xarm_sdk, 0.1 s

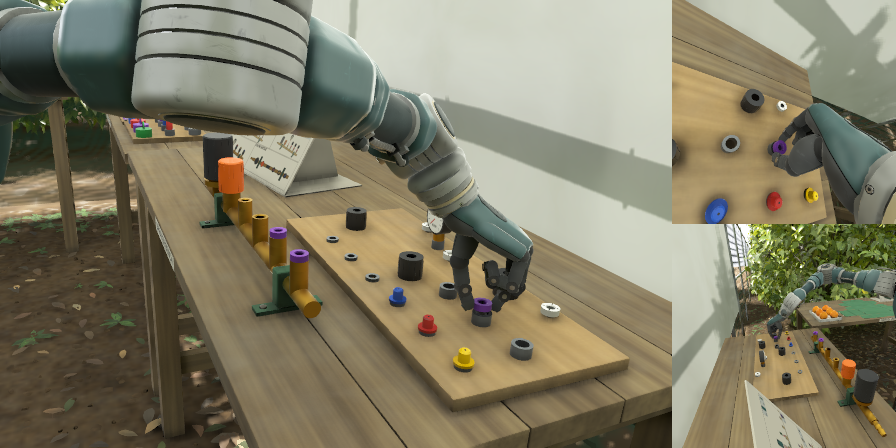R 575 -357 46, -1 0 -100, 86 -51 -1, 9, tips 15 28 124, 16 61 126, 6 44 73, -10 40 64, -21 39 58. Base. Camera 94 -815 369, 48 81 -34, 87 -49 4
arm.set_servo_cartesian([575.0, -357.4, 46.5, -179.4, 0.4, 59.6])
arm.set_gripper_position(83)
arm.move_thumb(15.0, 27.8, 124.4)
arm.move_index(15.7, 60.5, 125.6)
arm.move_middle(6.4, 43.8, 72.7)
arm.move_ring(-10.0, 40.1, 64.4)
arm.move_little(-21.3, 38.9, 58.3)
base.move(0.0, 0.0, 0.0)

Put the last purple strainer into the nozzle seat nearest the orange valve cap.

arm.set_servo_cartesian([575.2, -357.3, 52.5, -179.4, 0.4, 59.6])
arm.set_gripper_position(0)
arm.move_thumb(15.9, 37.8, 121.4)
arm.move_index(17.3, 52.3, 123.2)
arm.move_middle(6.4, 43.8, 69.7)
arm.move_ring(-10.0, 40.1, 61.4)
arm.move_little(-20.3, 39.9, 55.3)
base.move(0.1, -0.1, 0.0)
